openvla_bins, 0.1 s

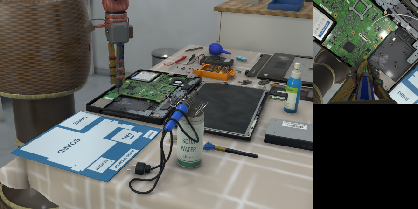R -118 -79 1200, -1 92 39, 32 37 -87, 11. Base. Camera 457, 1 -92 -39

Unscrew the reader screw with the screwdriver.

128 128 127 128 167 145 3 128 128 128
